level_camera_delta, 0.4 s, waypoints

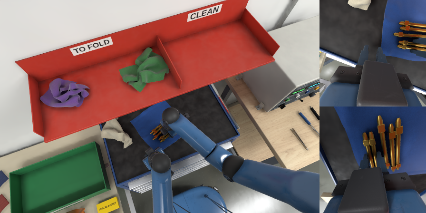R 30 972 322, 0 100 -1, -62 0 78, 24. L -66 945 202, -24 91 33, 80 -1 60, 26. Base. Camera 991, -2 90 44, 100 2 0

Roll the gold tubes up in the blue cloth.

R485498497500497500478 L500500500499500500500
